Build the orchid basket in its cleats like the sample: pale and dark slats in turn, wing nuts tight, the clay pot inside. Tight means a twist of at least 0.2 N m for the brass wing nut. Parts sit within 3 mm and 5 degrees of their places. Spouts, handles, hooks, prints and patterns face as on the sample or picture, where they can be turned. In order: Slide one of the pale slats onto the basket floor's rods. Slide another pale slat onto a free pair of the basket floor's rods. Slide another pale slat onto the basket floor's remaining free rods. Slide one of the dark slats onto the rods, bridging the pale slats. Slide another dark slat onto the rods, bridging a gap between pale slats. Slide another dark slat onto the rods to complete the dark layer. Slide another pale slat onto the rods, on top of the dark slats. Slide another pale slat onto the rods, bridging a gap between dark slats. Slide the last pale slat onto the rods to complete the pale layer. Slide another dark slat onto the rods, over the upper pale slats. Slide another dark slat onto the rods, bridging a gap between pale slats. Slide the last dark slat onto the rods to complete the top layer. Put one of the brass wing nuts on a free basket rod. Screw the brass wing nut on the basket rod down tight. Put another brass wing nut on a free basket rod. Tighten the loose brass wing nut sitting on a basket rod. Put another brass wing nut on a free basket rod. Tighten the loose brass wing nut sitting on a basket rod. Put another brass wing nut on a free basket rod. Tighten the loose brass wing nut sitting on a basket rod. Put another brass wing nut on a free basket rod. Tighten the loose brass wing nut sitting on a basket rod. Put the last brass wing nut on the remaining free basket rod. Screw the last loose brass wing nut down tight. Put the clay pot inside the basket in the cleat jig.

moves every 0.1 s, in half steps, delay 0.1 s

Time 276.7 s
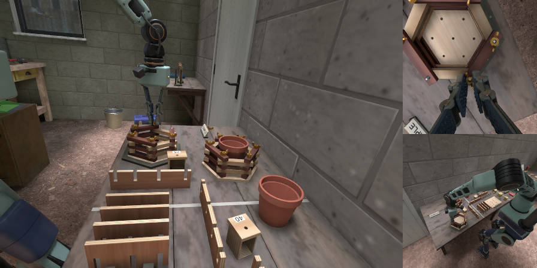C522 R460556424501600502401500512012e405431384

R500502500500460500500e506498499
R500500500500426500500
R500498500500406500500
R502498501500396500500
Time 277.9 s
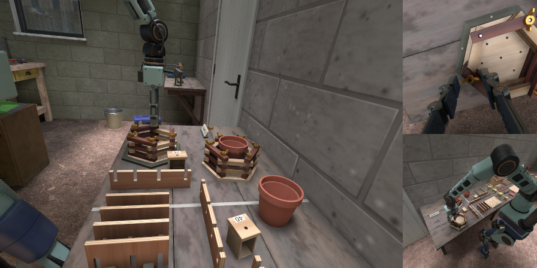C522 R461556424501600501523501403039e420423378

R500500500500396500500
R500500500500396500500
R498500499500396500500
R500500500500396500500e529496487
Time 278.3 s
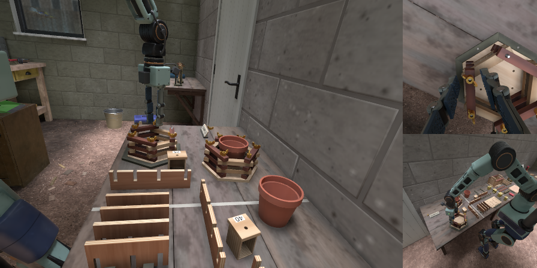C522 R461557423501600501585500447039e428421374

R500500500500398500500
R500500500500398500500
R500500500500396500500
R500500500500396500500
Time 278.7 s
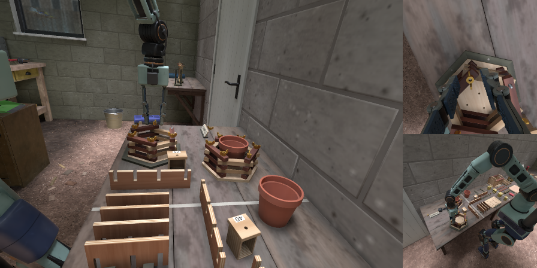C522 R461557423501600501598499522039e435420371

R500500500500398500500
R500500500500396500500
R500500500500396500500
R500500500500396500500
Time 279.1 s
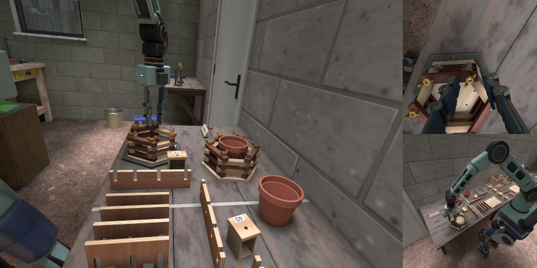C522 R461557423500600501555499584039e443420367

R500502500500396500500e530510486
R500502500500396500500
R500500500500398500500
R501498498500396500500
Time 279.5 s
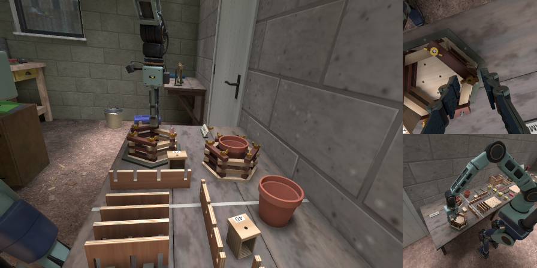C522 R461557423500600500470500596039e452423363

R500500500500396500500
R498502499500396500500
R500500500500400500468
R500500500500426500500
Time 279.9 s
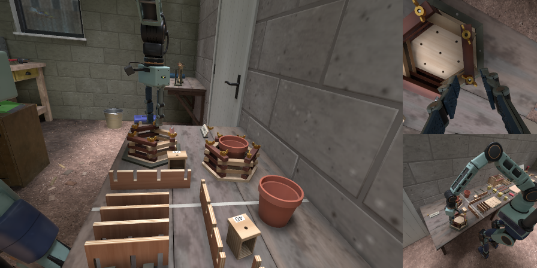C522 R461557423500600500417500556039e457425360

R502500501500456500500
R500500500500480500500
R501502498500494500500
hold
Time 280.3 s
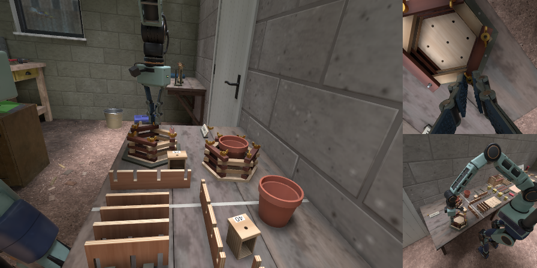C522 R461557423500600500404500529011e461427358

hold
R500502500500524500500
R500502500500550500500
R498502499500576500500e472484515
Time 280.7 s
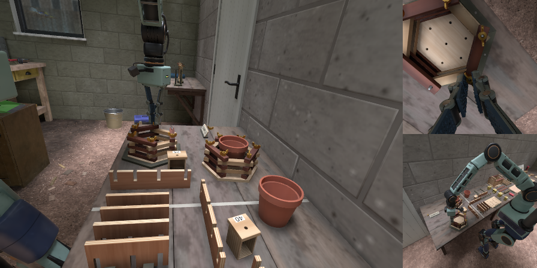C522 R461557423500600500411500545011e460426358

R498502499500596500500
R498502499500606500500
R498502499500606500500
R498502499499604502500
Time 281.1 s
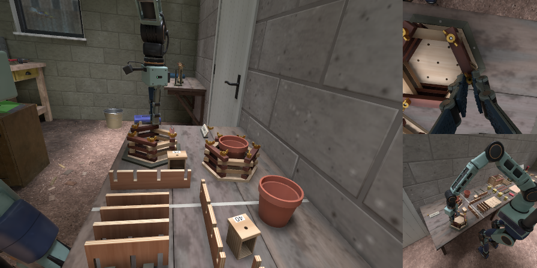C522 R461557423500600501457500590011e454424361

R498502499499604502500
R498502499500604500500
R500502500500604500500
R500502500500604500500e459494521
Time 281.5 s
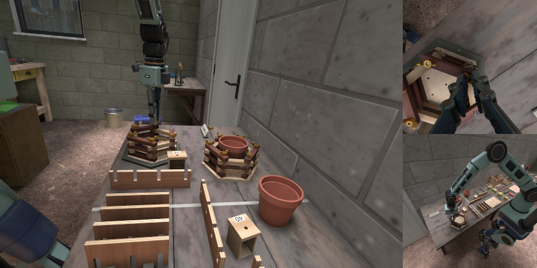C522 R461557423500600501533499595011e448421365

R500502500500606500500
R500502500498604499500
R500502500498606499500
R500500500500604500500
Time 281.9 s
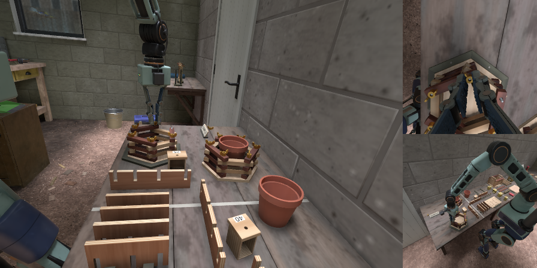C522 R461557423501600501590499543011e439420369

R500500500500604500500
R500500500499606502500
R500500500499606502500
R500500500500606500500
